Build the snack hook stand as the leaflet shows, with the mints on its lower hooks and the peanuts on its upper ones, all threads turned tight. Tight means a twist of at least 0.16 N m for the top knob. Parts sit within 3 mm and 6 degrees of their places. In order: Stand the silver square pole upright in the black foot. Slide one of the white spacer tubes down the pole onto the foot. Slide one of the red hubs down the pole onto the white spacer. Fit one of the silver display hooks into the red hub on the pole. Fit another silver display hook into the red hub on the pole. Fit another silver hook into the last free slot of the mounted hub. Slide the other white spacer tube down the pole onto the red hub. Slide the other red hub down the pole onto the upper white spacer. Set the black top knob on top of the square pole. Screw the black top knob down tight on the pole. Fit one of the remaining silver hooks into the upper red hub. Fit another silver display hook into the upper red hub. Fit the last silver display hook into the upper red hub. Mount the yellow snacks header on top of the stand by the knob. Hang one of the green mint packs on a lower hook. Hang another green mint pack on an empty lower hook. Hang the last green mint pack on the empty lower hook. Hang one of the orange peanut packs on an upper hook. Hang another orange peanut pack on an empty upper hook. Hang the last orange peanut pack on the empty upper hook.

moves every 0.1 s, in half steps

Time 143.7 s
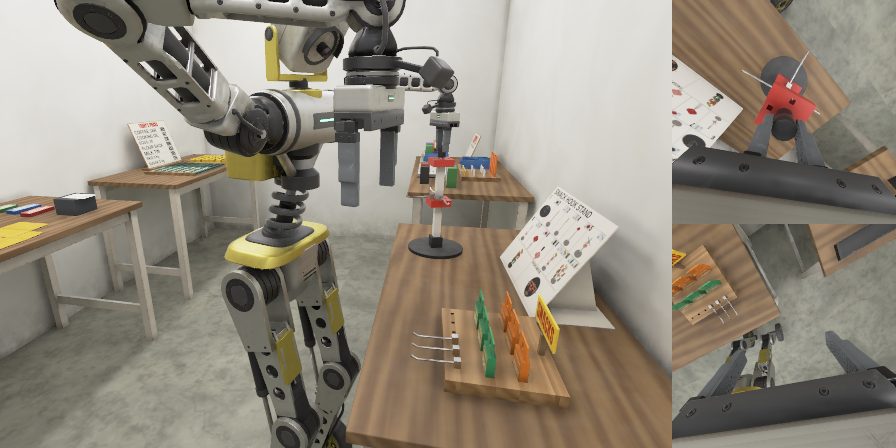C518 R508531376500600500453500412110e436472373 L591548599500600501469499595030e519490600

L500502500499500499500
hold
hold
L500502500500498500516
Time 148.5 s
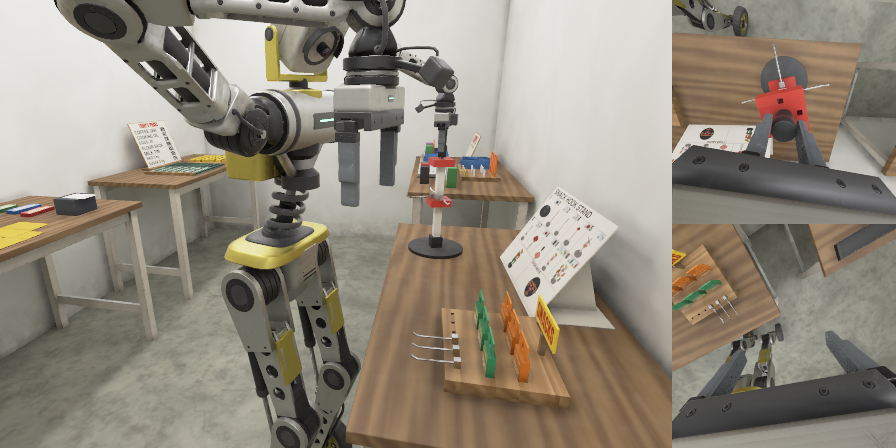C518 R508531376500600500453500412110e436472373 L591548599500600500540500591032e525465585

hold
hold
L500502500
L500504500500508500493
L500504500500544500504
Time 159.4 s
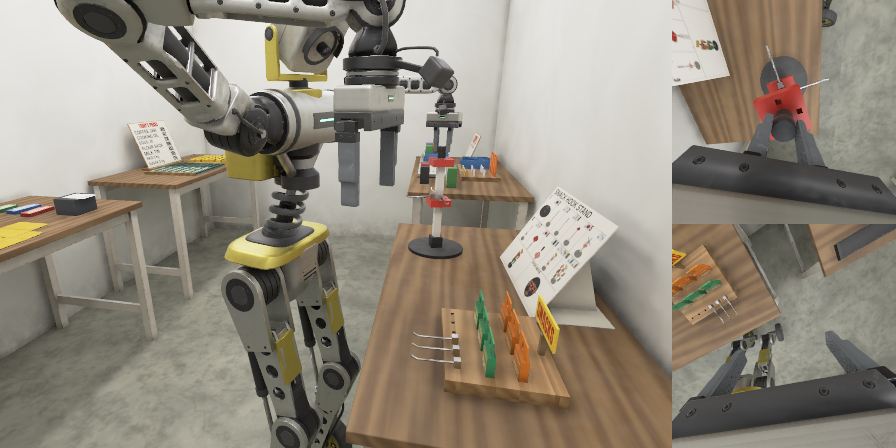C518 R508531376500600500453500412110e436472372 L591548599500600500421500562030e519494602

L500500500499608499500
L500500500500600500500
L500500500500562500500
L500500500500522500500
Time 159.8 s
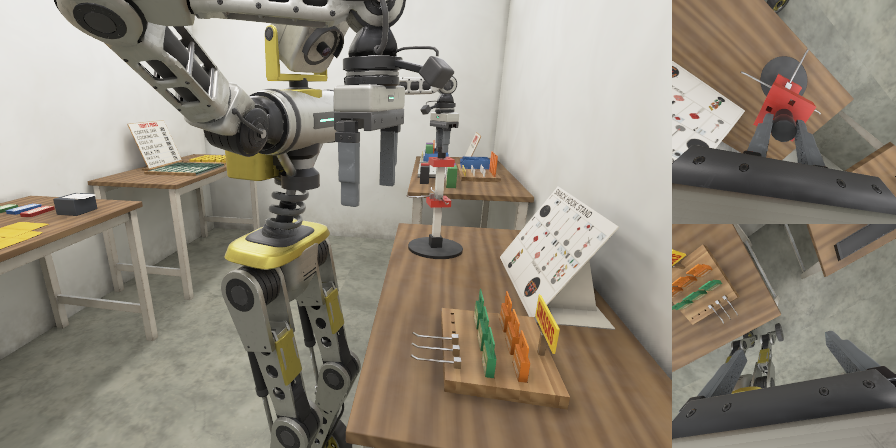C518 R508531376500600500453500412110e436472372 L591548599500600500476500597030e519495602

L500500500500504500500
hold
hold
L500500500500500500516
hold
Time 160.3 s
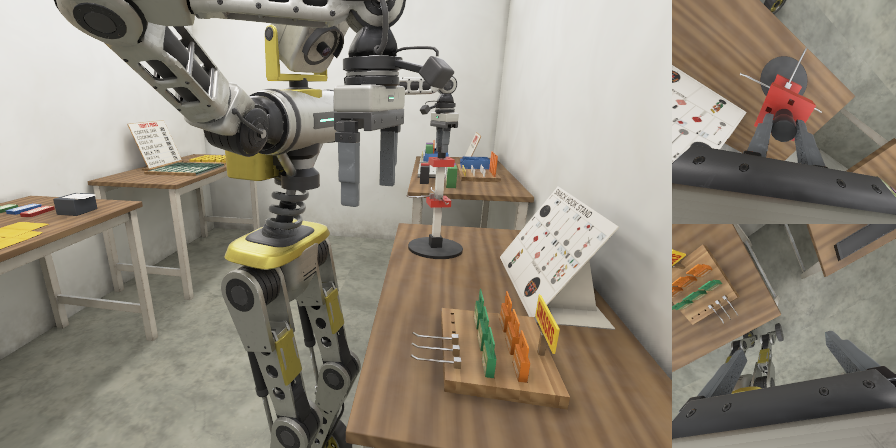C518 R508531376500600500453500412110e436472372 L591548599500600500478500598036e519495602

hold
hold
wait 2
L500498500500476500500
L500498500500434500500
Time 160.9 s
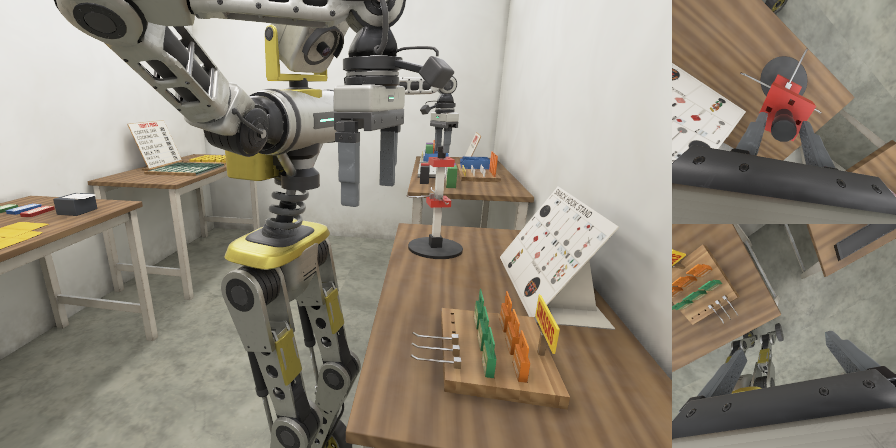C518 R508531376500600500453500412110e436472372 L591548599500600500472500596046e519495602

L500500500500404500500
L501500501500394500500
L501500501500392500500
L500500500500392500500
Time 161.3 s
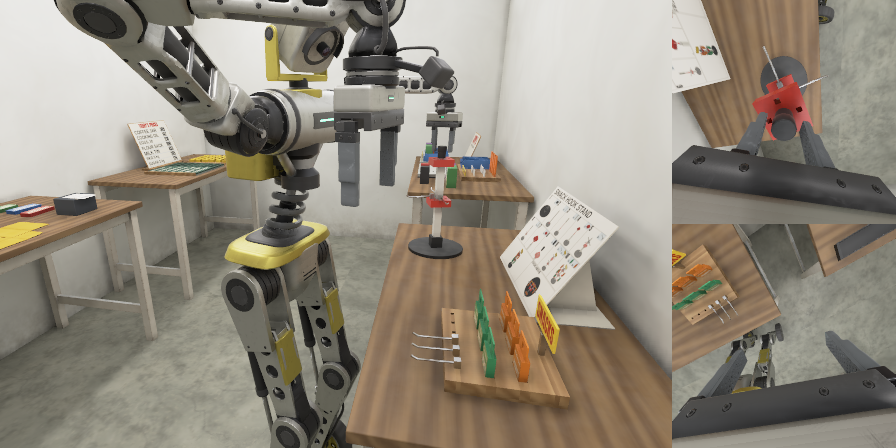C518 R508531376500600500453500412110e436472372 L591548599500600500414500550046e519493601

L500500500500394500500
L500500500500394500500
L500500500500392500500
L500500500500392500500
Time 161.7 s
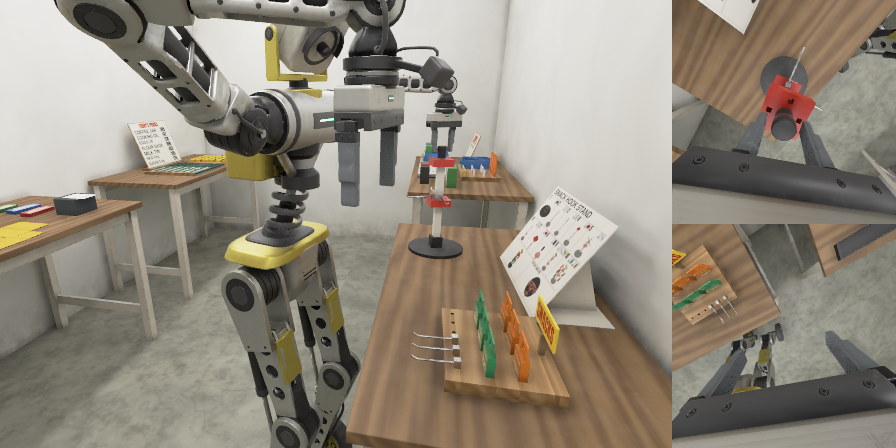C518 R508531376500600500453500412110e436472372 L591548599500600500404500473046e519491601

L500500500500394500500
L500500500500394500500e498480493
L500500500500394500500
L500500500500392500500
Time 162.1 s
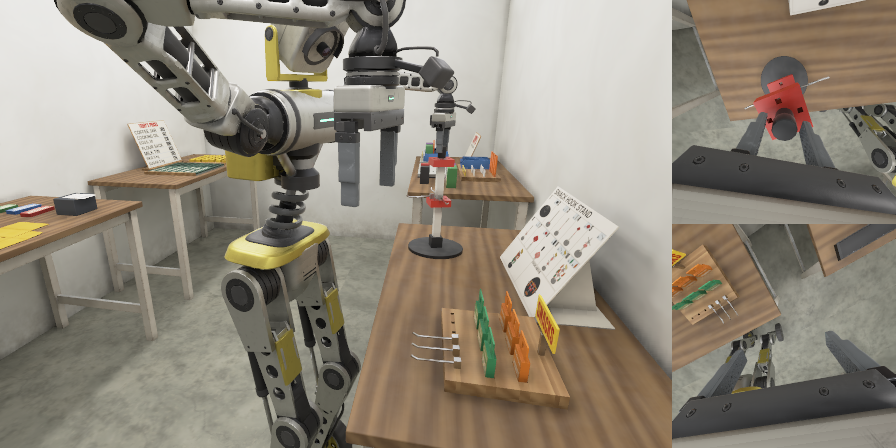C518 R508531376500600500453500412110e436472372 L591548599500600500453500412046e519487599

L500500500500392500500
L500500500500394500500
L500500500499394499500
L500500500500394500500
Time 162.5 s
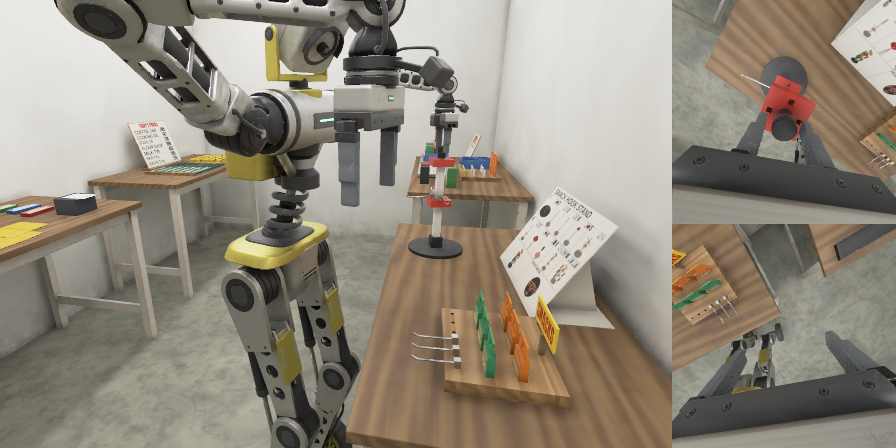C518 R508531376500600500453500412110e436472373 L591548599500600500521500402046e519484598

L499500499500392500500
L500500500500392500500e505472486
L500500500499394499500
L500500500500394500500
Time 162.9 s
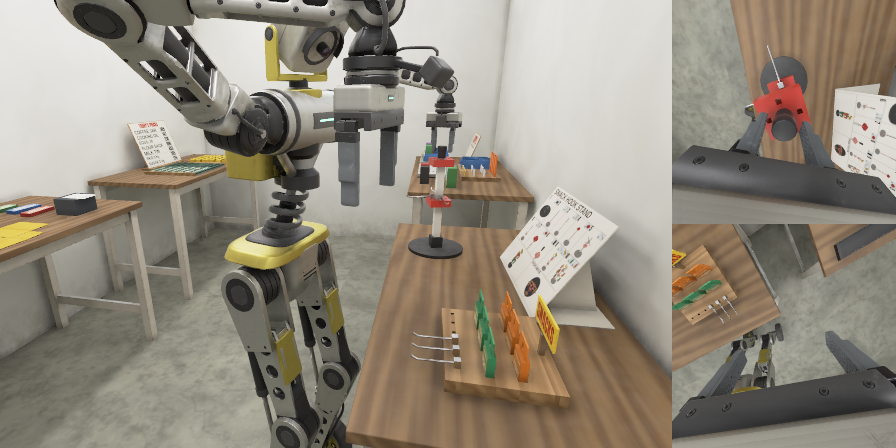C518 R508531376500600500453500412110e436472373 L591548599500600500590500456046e520479595

L500500500500394500500
L500500500500392500500
L500500500500392500500
L500500500500394500500e511470477
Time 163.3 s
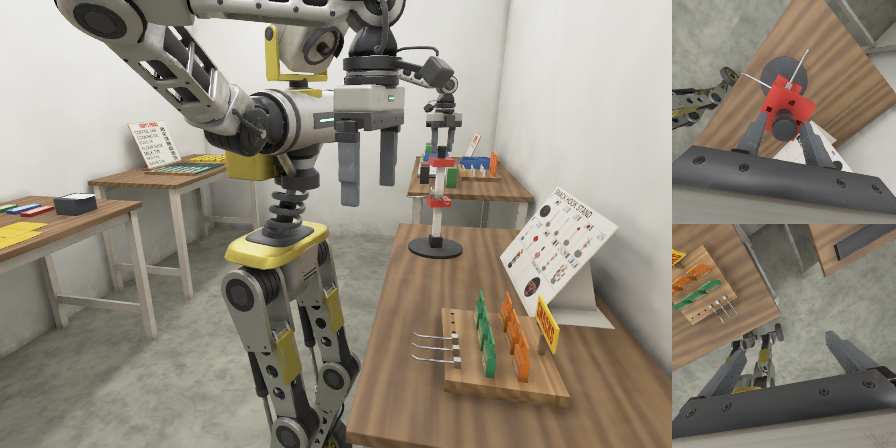C518 R508531376500600500453500412110e436472372 L591548599500600500594500534046e522474592

L500500500499394499500
L500500500499394499500
L500500500500418500500
L500500500500460500500
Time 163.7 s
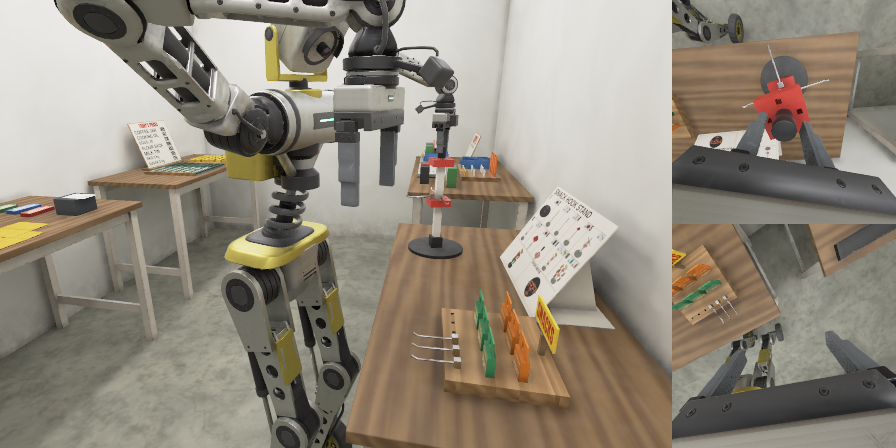C518 R508531376500600500453500412110e436472373 L591548599500600500547500588046e524468587

L500500500500490500500
L500500500
L500500500500500500493
hold
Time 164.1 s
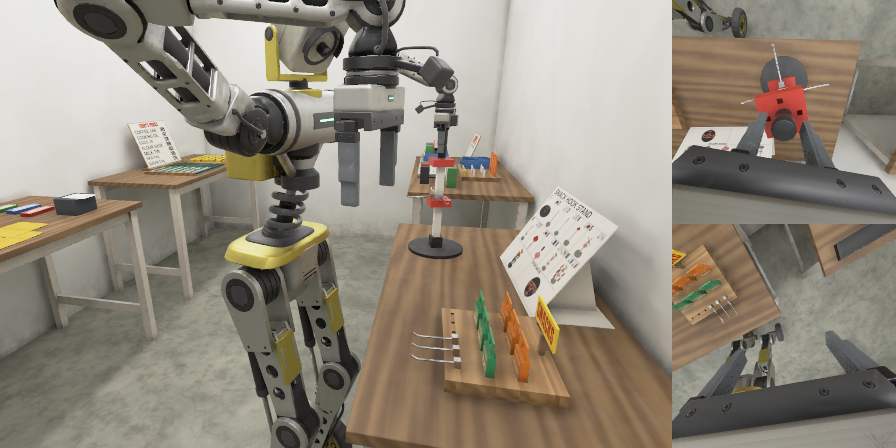C518 R508531376500600500453500412110e436472373 L591548599500600500543500590040e524468587

L500500500500500500493
hold
L500500500500502500493
hold
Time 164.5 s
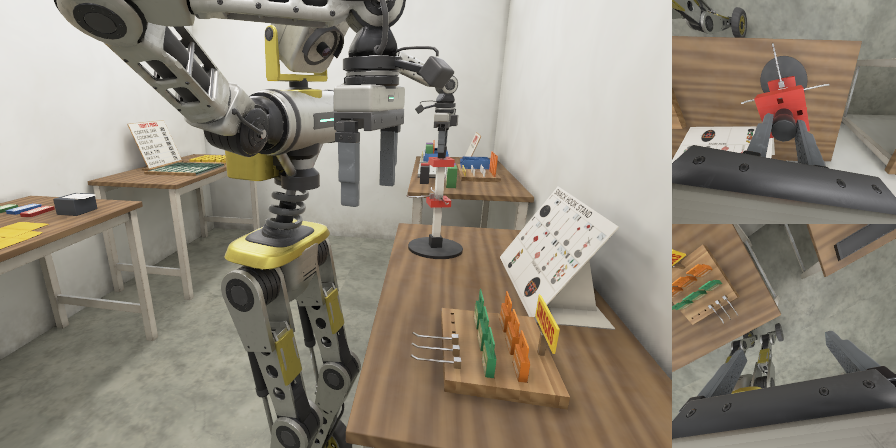C518 R508531376500600500453500412110e436472373 L591548599500600500543500590030e524468587

L500500500500500500500
L500502500
L500504500500506500493
L500504500500544500504
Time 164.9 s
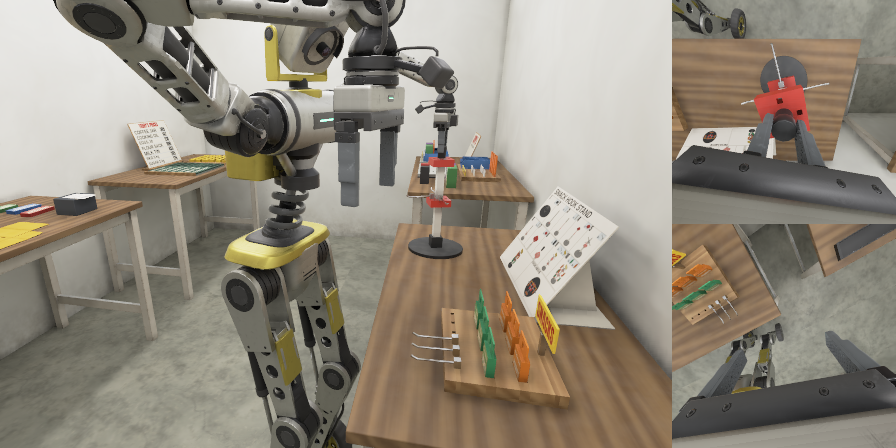C518 R508531376500600500453500412110e436472373 L591548599500600500545500589030e524468587

L500504500500586500500
L500504500500604500500e490524521
L500504500500608500500
L500504500500608500500
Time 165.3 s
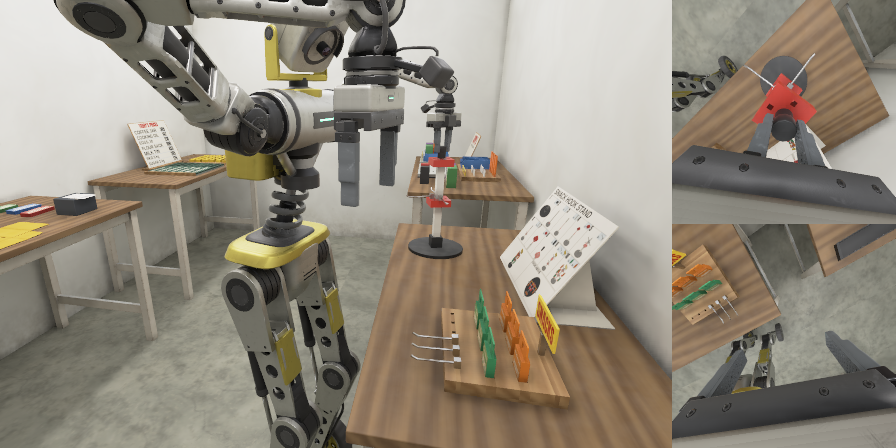C518 R508531376500600500453500412110e436472372 L591548599500600500595500530030e522473592

L500504500500608500500
L500502500500610500500
L500502500500610500500
L500502500500608500500
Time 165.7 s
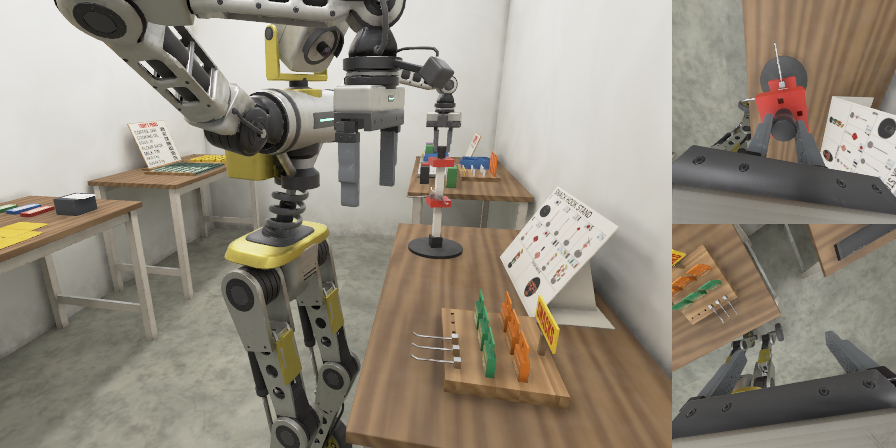C518 R508531376500600500453500412110e436472372 L591548599500600500592500461030e520479596

L500502500500608500500
L500502500500608500500e499516507
L500502500500606500500
L500502500500606500500
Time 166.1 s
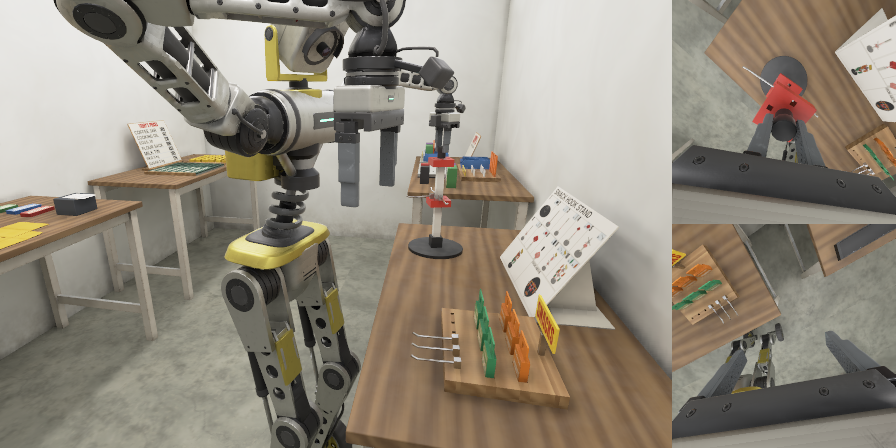C518 R508531376500600500453500412110e436472372 L591548599500600500527500404030e519483598

L500502500500608500500
L500502500500608500500
L500502500500606500500
L500502500499606499500
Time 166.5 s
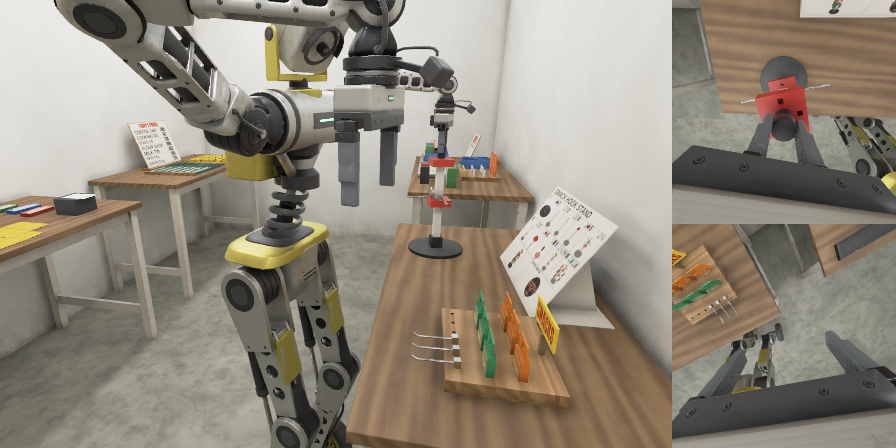C518 R508531376500600500453500412110e436472372 L591548599500600500449500414030e519488600

L500502500499608499500
L500502500500608500500
L500502500500606500500
L500502500500606500500
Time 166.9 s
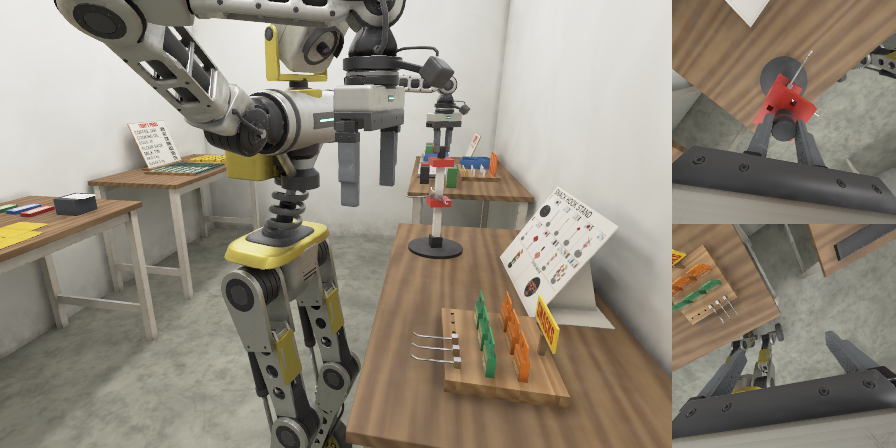C518 R508531376500600500453500412110e436472372 L591548599500600500403500477030e519491601

L500502500500608500500
L500502500500608500500
L501502501500608500500
L501502501500606500500
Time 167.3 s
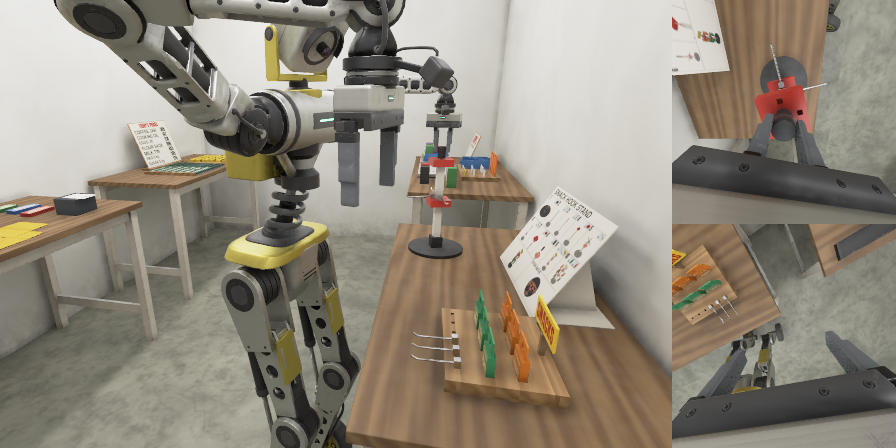C518 R508531376500600500453500412110e436472372 L591548599500600500416500554030e519494601

L500502500500606500500
L500500500499608499500
L500500500499600499500
L500500500500562500500
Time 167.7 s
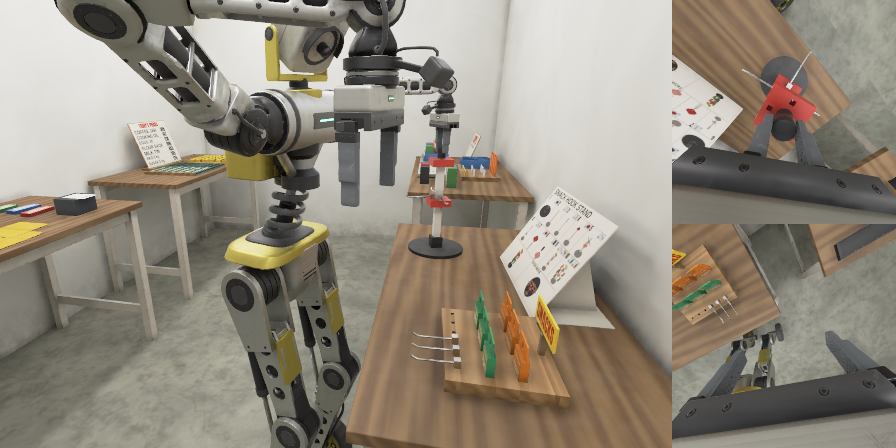C518 R508531376500600500453500412110e436472372 L591549599500600500474500597030e519495602

L501500499500522500500
hold
hold
hold
L500500500499500499516
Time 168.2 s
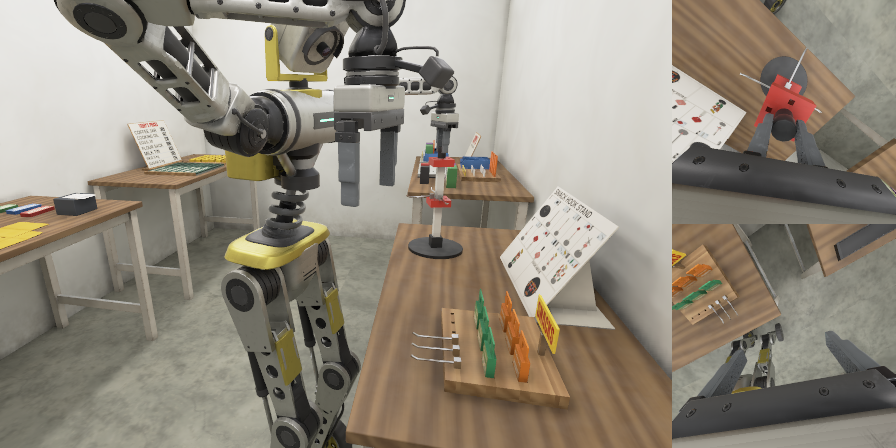C518 R508531376500600500453500412110e436472372 L591549599500600500478500598030e519496602

hold
hold
hold
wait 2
L500500500500476500500
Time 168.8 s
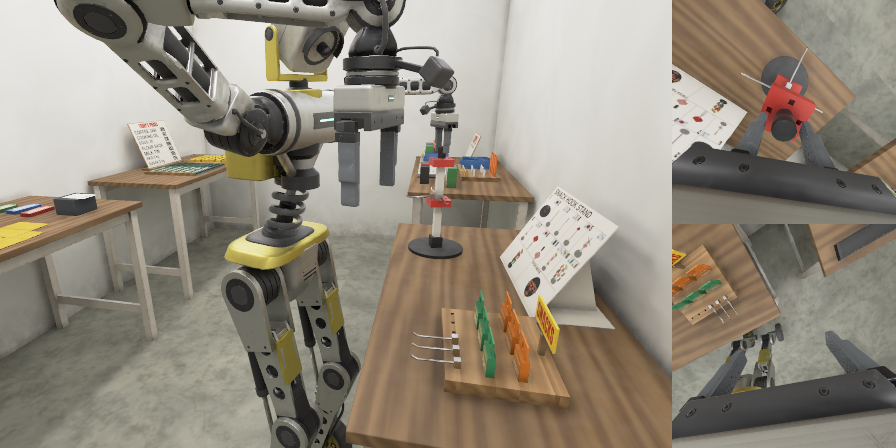C518 R508531376500600500453500412110e436472372 L591549599500600500478500598046e519496602

L500500500500434500500
L500500500500404500500
L500500500500394500500
L500500500500394500500
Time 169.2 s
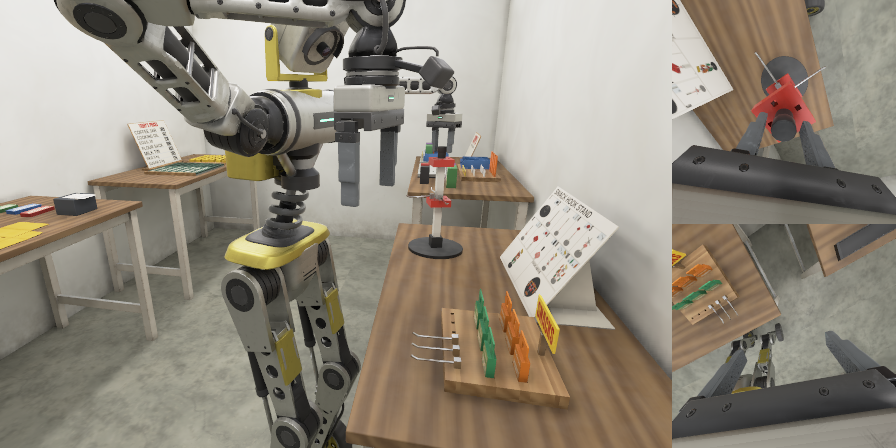C518 R508531376500600500453500412110e436472372 L591549599500600500425500567046e518494602

L500498500500394500500
L500498500500392500500
L500500500499392501500
L500502500499394501500
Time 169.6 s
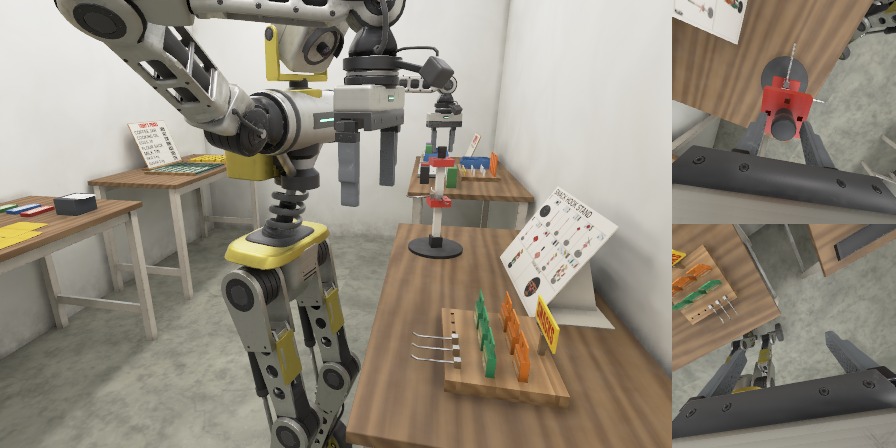C518 R508531376500600500453500412110e436472372 L591548599500600500400500492046e519492601

L500500500500394500500
L500500500500394500500
L500500500500392500500
L500500500500392500500
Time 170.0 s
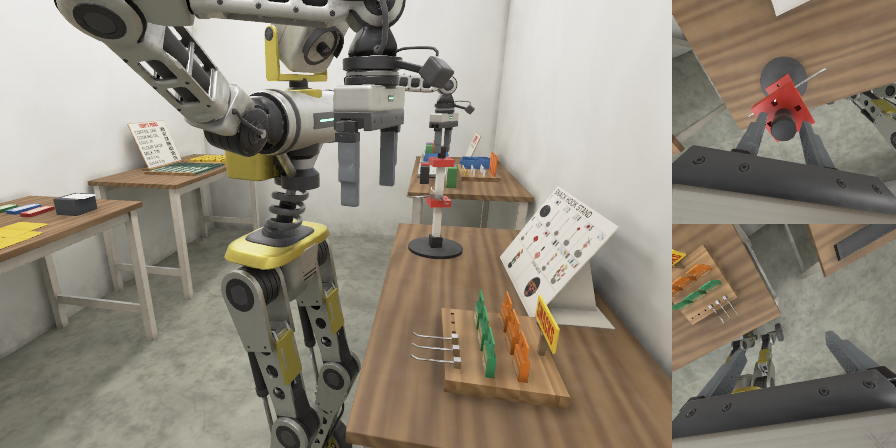C518 R508531376500600500453500412110e436472372 L591549599500600500428500430046e519489600

L500500500500394500500
L500500500500394500500e503478491
L500500500500392500500
L500500500500392500500
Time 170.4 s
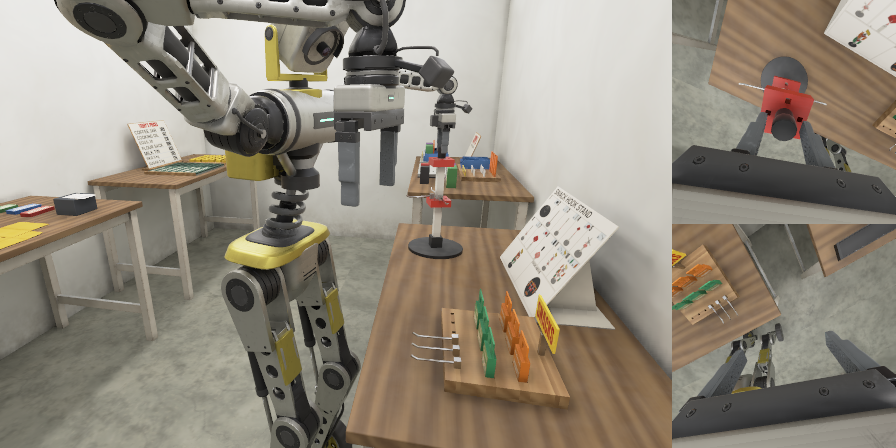C518 R508530376500600500453500412110e436472372 L591548599500600501501501400046e519485598

L500500500499394499500
L500500500499394499500
L500500500500394500500
L500500500499394501500
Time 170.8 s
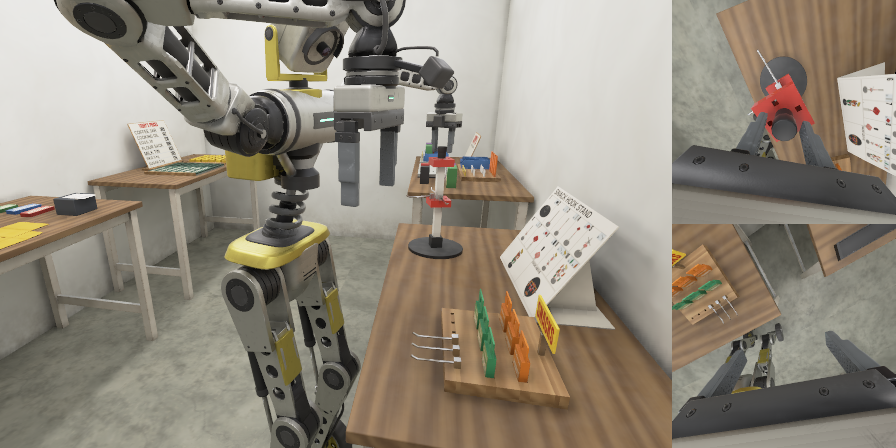C518 R508531376500600500453500412110e436472372 L591548599500600500572500431046e520481597

L500500500500392500500e507474484
L500500500500392500500
L500498500500394500500
L500500500500394500500
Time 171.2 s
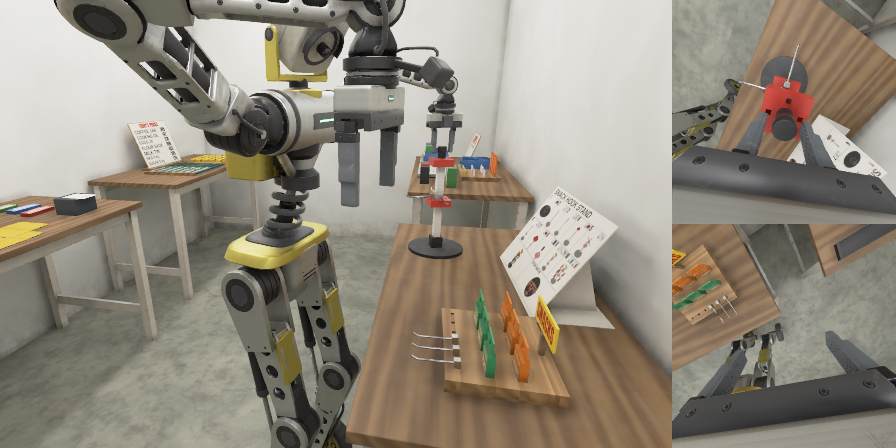C518 R508531376500600500453500412110e436472373 L591549599500600500600500504046e521476593

L500500500500392500500e508470480
L500500500500392500500
L500500500500394500500
L500500500499418499500
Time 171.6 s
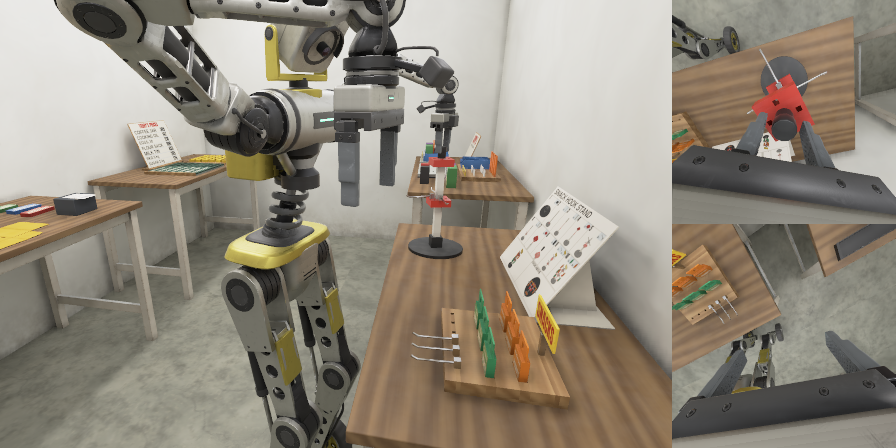C518 R508531376500600500453500412110e436472372 L591548599500600500566500575046e524470589

L499500501500460500500
L499500501500490500500
L500500500
hold
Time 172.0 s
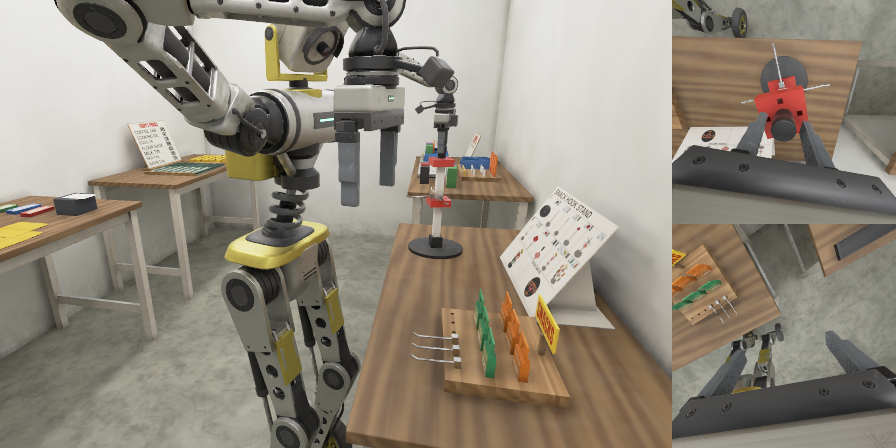C518 R508531376500600500453500412110e436472372 L591548599500600500543500590046e524469588

hold
L500500500500500500493
hold
hold
L500500500500500500493
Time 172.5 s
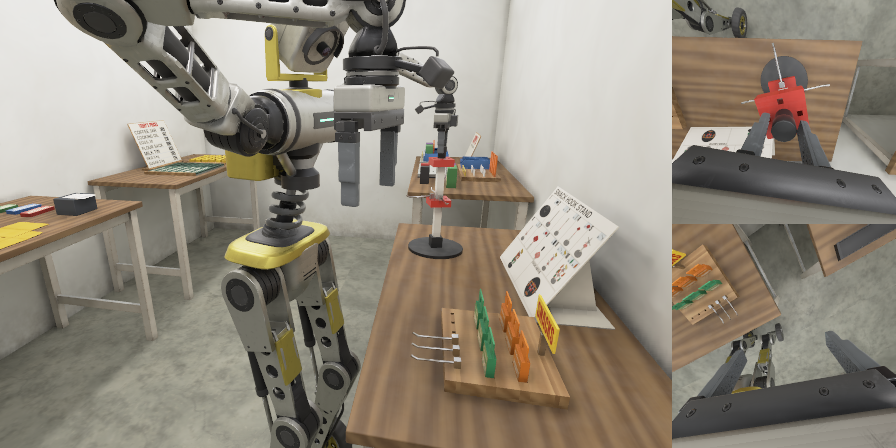C518 R508531376500600500453500412110e436472372 L591548599500600500543500590039e524469588

hold
L500500500500500500493
hold
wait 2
L500502500500500500493
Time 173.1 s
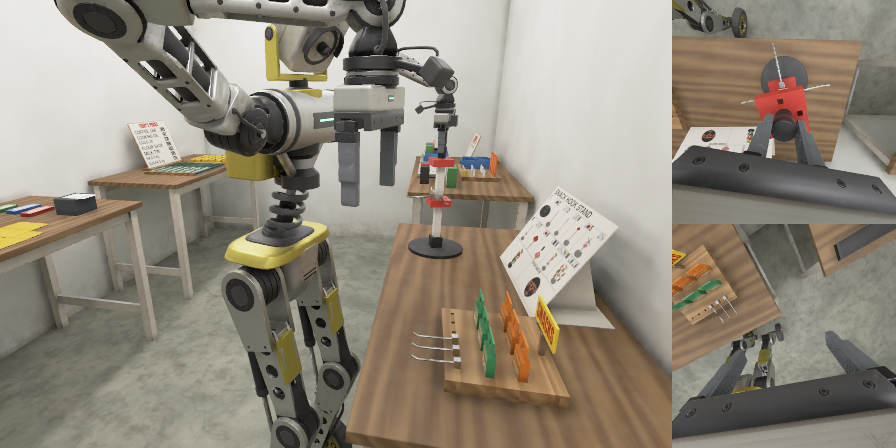C518 R508531376500600500453500412110e436472372 L591548599500600500543500590030e524469588

L500504500500524500504
L500504500500568500500e495514511
L500504500500598500500
L501504499500606500500
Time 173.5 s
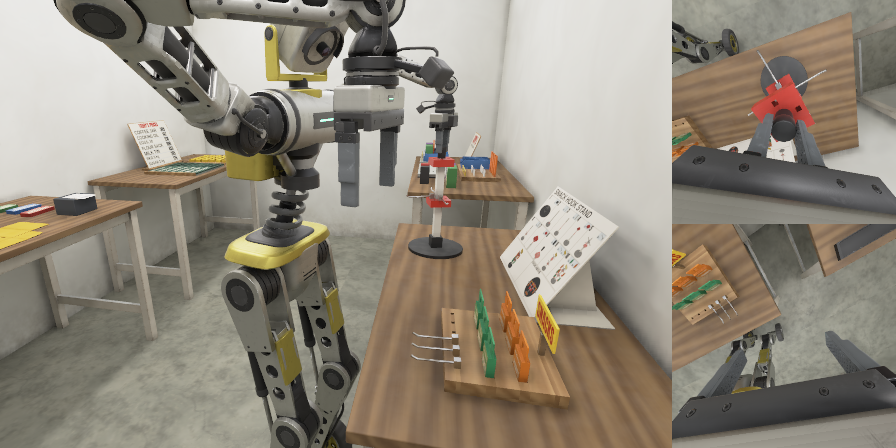C518 R508531376500600500453500412110e436472372 L591548599500600500576500565030e523471590

L501504499500608500500
L500502500500610500500
L500502500500610500500
L500502500500608500500
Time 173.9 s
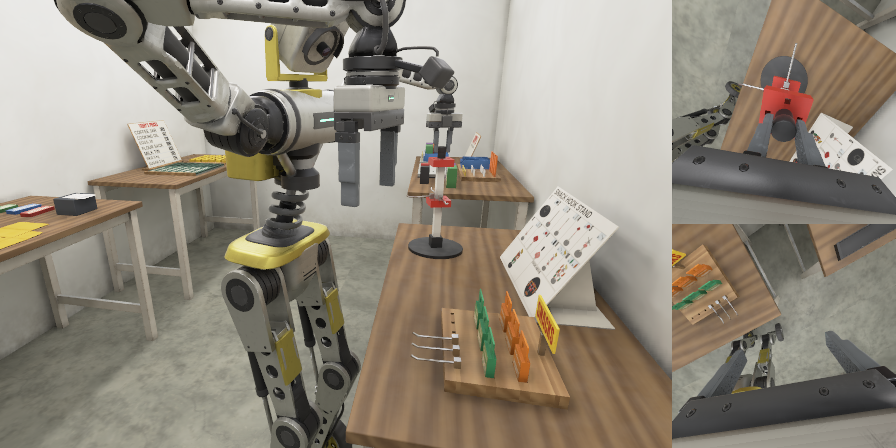C518 R508531376500600500453500412110e436472372 L591549599500600500599500489030e521478595

L500502500500606500500
L500502500500606500500e496518510
L500502500500608500500
L500502500500608500500
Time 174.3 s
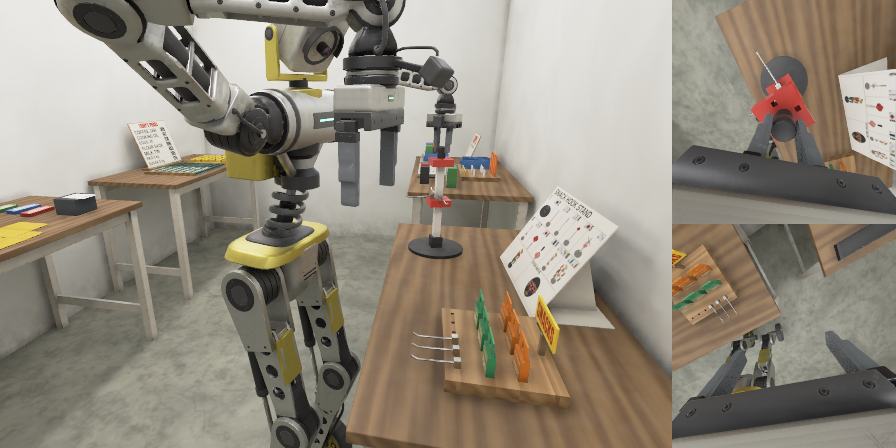C518 R508531376500600500453500412110e436472372 L591549599500600500562500421030e520482597

L500502500499606499500
L500502500499606499500
L501502499500608500500
L501502499500608500500
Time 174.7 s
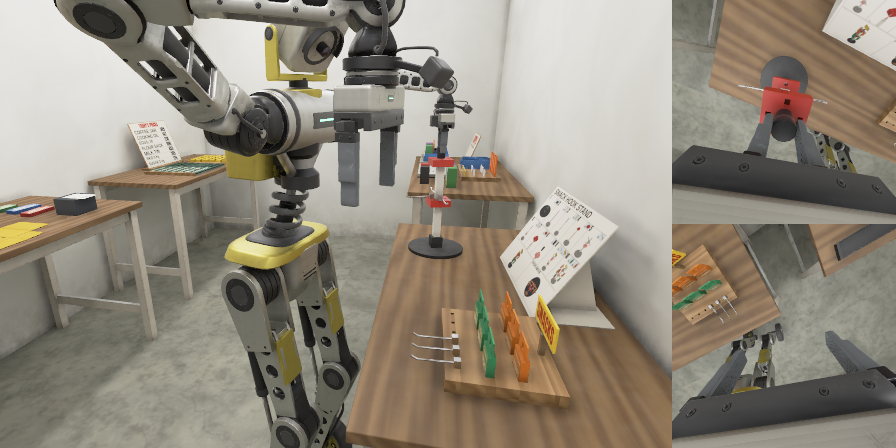C518 R508531376500600500453500412110e436472372 L591549599500600500486500401030e519487599

L500502500500608500500
L500502500499606499500
L500502500499606499500
L500502500500608500500
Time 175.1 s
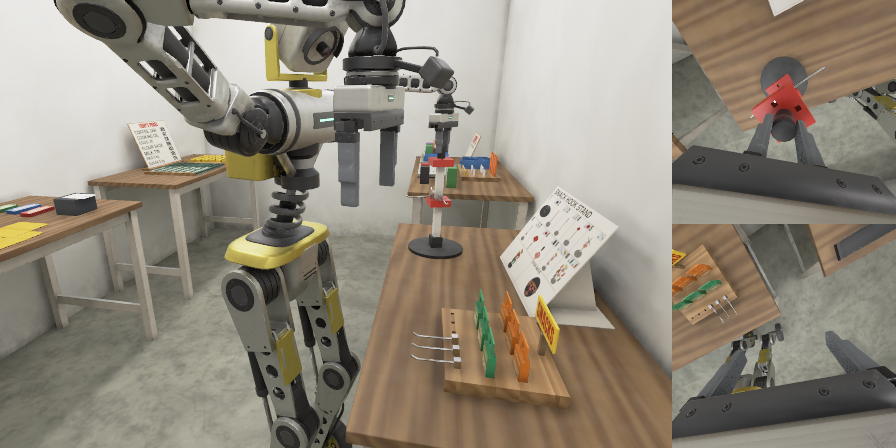C518 R508531376500600500453500412110e436472372 L591549599500600500419500441030e519490601

L500502500500608500500
L500502500500606500500
L500502500500606500500
L501502501500608500500
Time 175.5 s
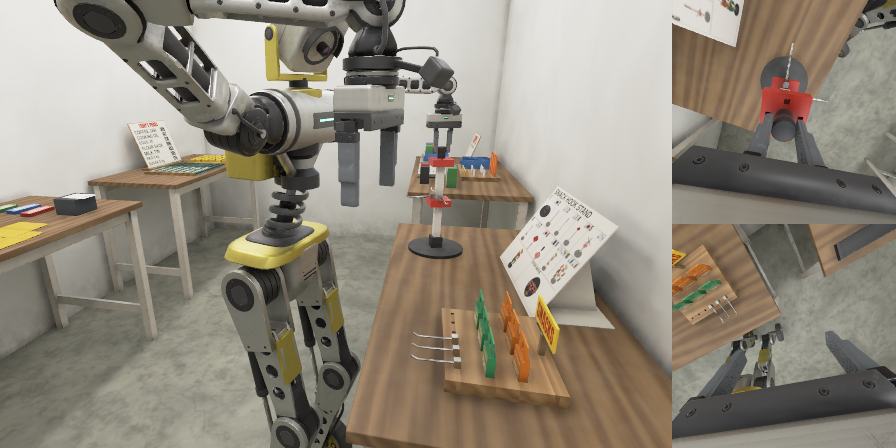C518 R508531376500600500453500412110e436472372 L591549599500600500401500517030e519493601

L501502501500608500500
L500500500500606500500
L500500500500606500500
L500500500500608500500
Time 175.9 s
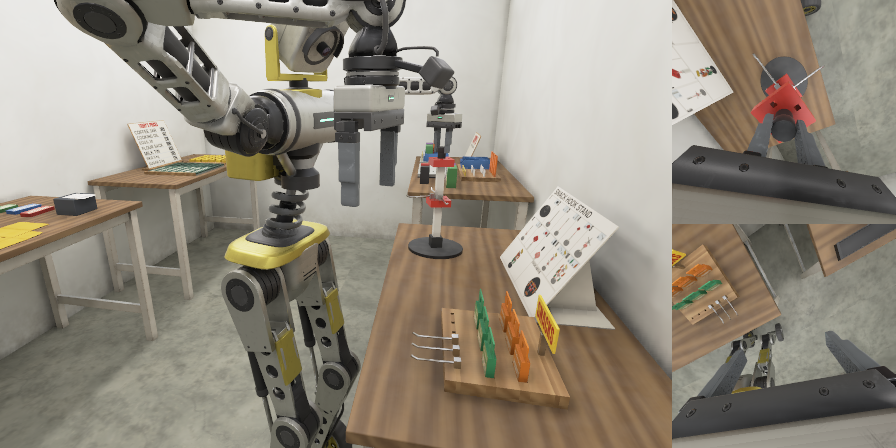C518 R508531376500600500453500412110e436472372 L591549599500600500444500583030e519495602

L500500500500584500500
L500500500500540500500
hold
hold
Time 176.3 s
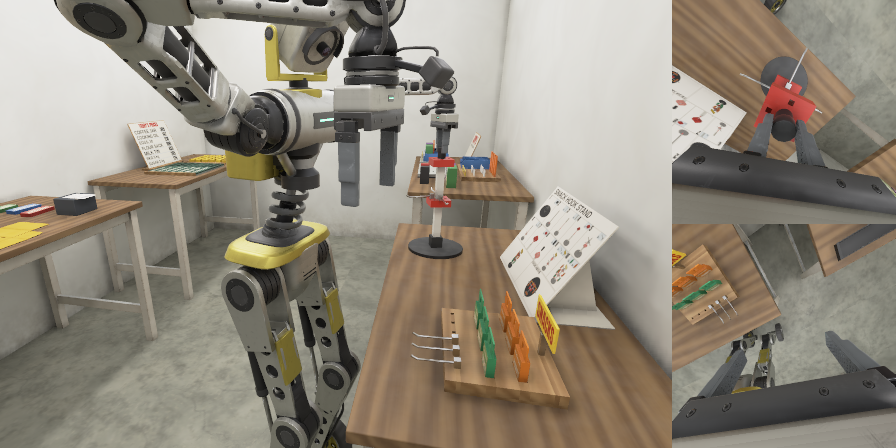C518 R508531376500600500453500412110e436472372 L591549599500600500478500598030e519496602

L500500500500500500516
hold
hold
hold
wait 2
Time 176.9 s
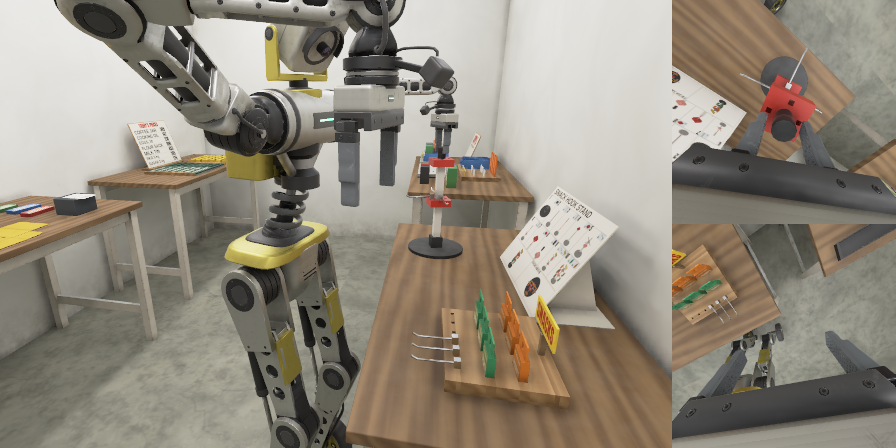C518 R508531376500600500453500412110e436472372 L591549599500600500478500598046e519496602

L500500500500494500500
L500500500500460500500
L500500500500424500500
L500500500500406500500
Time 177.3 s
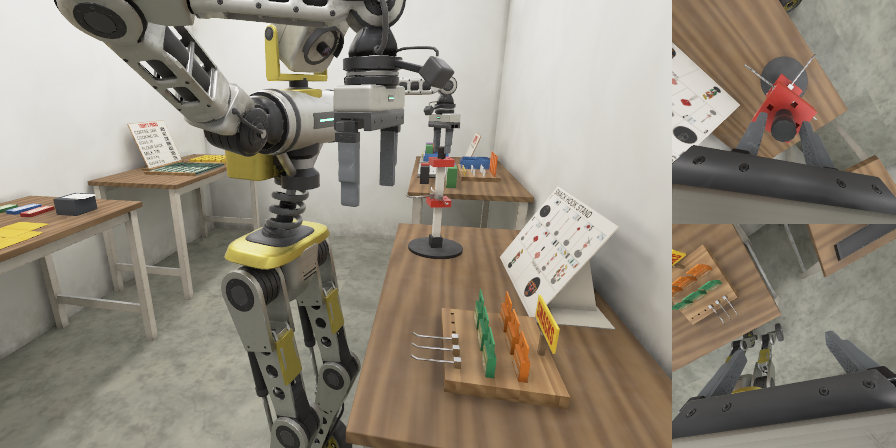C518 R508531376500600500453500412110e436472372 L591549599500600500451500587046e519495602

L501500501500402500500
L501500501500402500500
L500498500500404500500
L500498500500404500500
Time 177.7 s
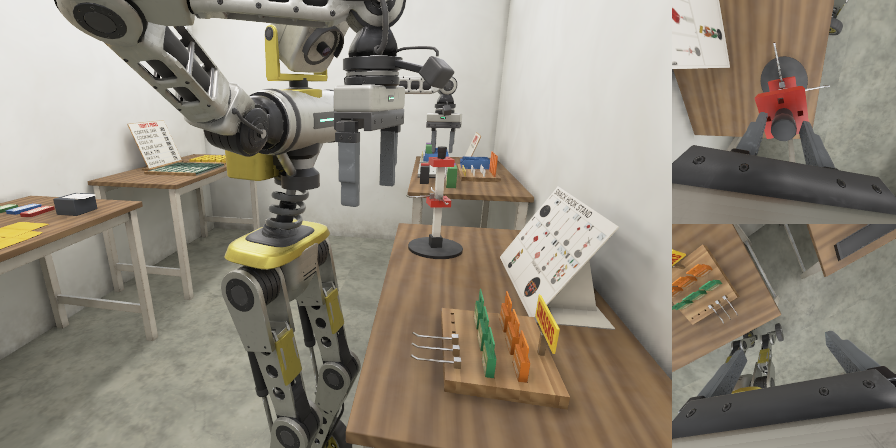C518 R508531376500600500453500412110e436472372 L591549599500600500405500533046e519493601

L500500500500402500500
L500500500500402500500
L499500499500410500500
L500500500500444500500
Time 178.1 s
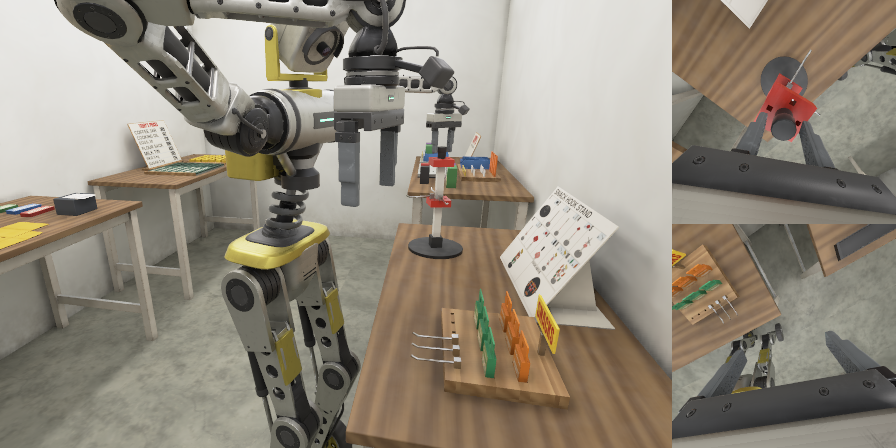C518 R508531376500600500453500412110e436472372 L591549599500600500407500463046e519491601

L500500500500480500500
hold
hold
L500500500500500500493
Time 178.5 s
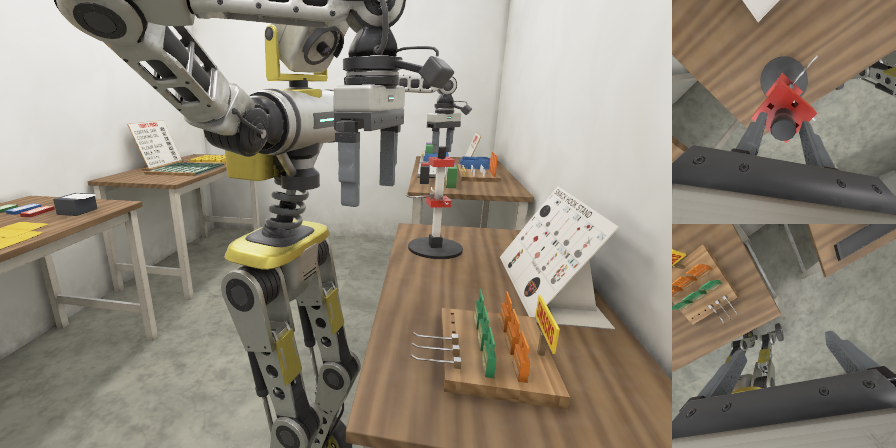C518 R508531376500600500453500412110e436472372 L591549599500600500411500455046e519491601

hold
hold
L500500500500500500493
hold
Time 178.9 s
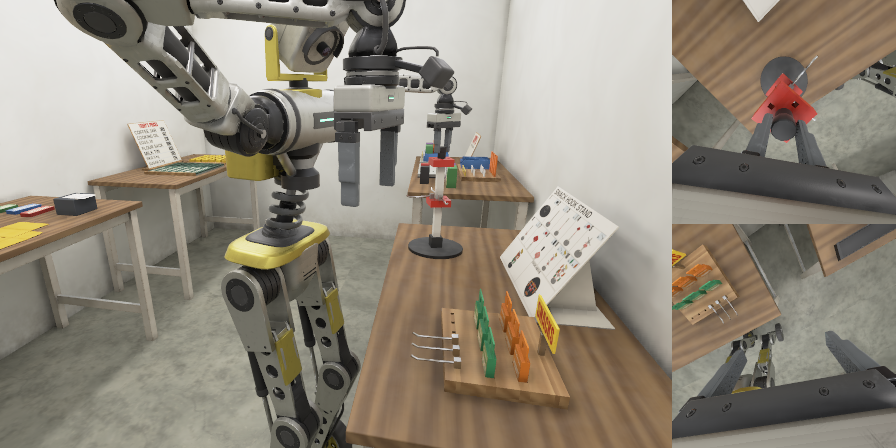C518 R508531376500600500453500412110e436472372 L591549599500600500411500454032e519491601

L500500500500500500493
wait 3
L500502500500500500493
L500504500500506500504
L500504500500536500500
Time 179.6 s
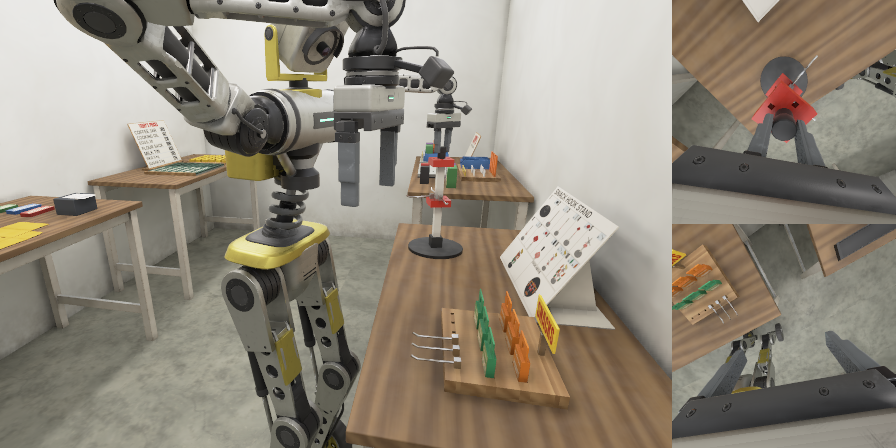C518 R508531376500600500453500412110e436472372 L591549599500600500410500456030e519491601

L500504500500568500500
L500504500500582500500
L500504500500586500500
L500504500500588500500
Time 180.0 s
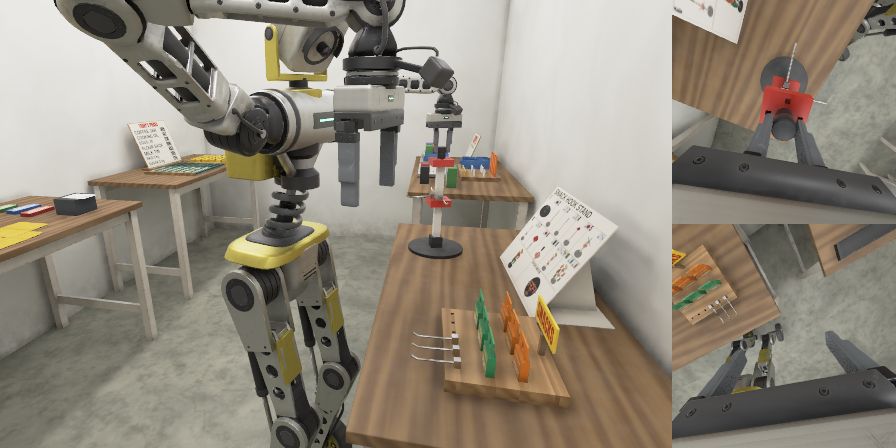C518 R508531376500600500453500412110e436472372 L591549599500600500400500509030e519493601

L500504500500582500500
L500504500500554500500
L500504500500522500504
hold
